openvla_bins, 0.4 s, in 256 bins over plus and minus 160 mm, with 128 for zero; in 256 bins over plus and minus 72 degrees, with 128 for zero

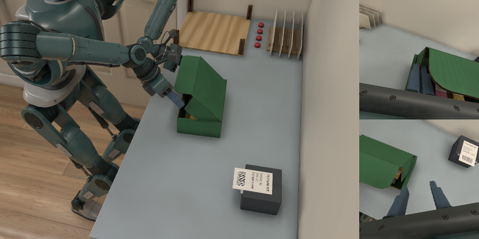R -9 -61 1148, 58 56 59, 36 48 -80, 45. L 64 -197 1382, 92 35 18, -12 68 -72, 2. Base. Camera 995, 0 -69 -72

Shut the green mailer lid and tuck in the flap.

141 83 149 117 83 111 105 128 128 128 128 128 128 8 128 128 128
